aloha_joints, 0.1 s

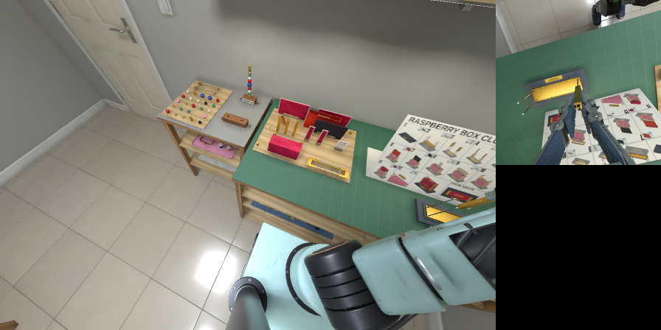R joints 48 42 0 68 2 68 -49, 446 -453 252, 5 0 -100, 0 100 0, 13. Torso joints 399. Base. Camera -18 163 720, 48 21 -85, 40 -91 0
[0.844, 0.729, 0.003, 1.191, 0.033, 1.190, -0.856, 0.09, 0.399, 0.000, 0.000, 0.000]

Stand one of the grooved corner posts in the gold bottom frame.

[0.843, 0.738, 0.003, 1.184, 0.033, 1.189, -0.856, 0.00, 0.399, 0.000, 0.000, 0.000]
